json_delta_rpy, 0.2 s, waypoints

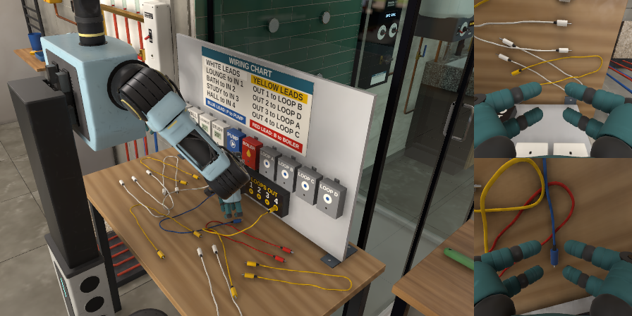R 390 -121 39, -2 1 -100, 39 92 0, 24, tips 19 -20 109, 19 20 109, -19 20 109, -19 -20 109. L 353 338 203, 3 0 -100, 0 100 0, 24, tips 19 20 109, 19 -20 109, -19 -20 109, -19 20 109. Base. Camera -283 -987 884, 55 68 -49, 78 -63 1

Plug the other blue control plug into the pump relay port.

{"right": {"position": {"x": 0.0, "y": 0.2, "z": -0.9}, "thumb": {"thumb_x": 0.0, "thumb_y": -0.9, "thumb_z": 0.0}, "index": {"index_x": 0.0, "index_y": -0.1, "index_z": 0.1}, "middle": {"middle_x": 0.0, "middle_y": -0.1, "middle_z": 0.1}, "ring": {"ring_x": 0.0, "ring_y": 0.1, "ring_z": 0.0}}, "left": {"position": {"x": -0.1, "y": -0.2, "z": 0.1}, "thumb": {"thumb_x": 0.0, "thumb_y": 0.6, "thumb_z": 0.1}, "index": {"index_x": 0.0, "index_y": -0.7, "index_z": 0.1}, "middle": {"middle_x": 0.0, "middle_y": -0.5, "middle_z": 0.1}, "ring": {"ring_x": 0.0, "ring_y": 0.6, "ring_z": 0.1}}, "base": {"forward": -0.1, "left": 0.0, "turn_left": 0.0}}
